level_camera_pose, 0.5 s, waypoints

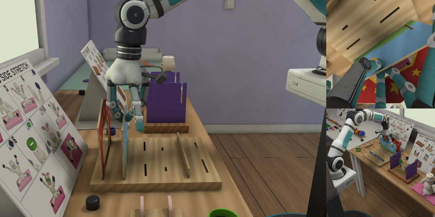R -91 264 775, -7 100 -1, -100 -7 -7, 2, tips 0 -6 146, 112 -36 129, 6 9 146, -6 9 146, -112 -36 129. Base. Camera 399, 1 30 96, 100 -2 0
R477566444493600499400493493002t500500500i500500500m500500500r500500500l500500500 B500500500

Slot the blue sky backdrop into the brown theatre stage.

R478560444493600499401493493002t500521485m491486489r510486489
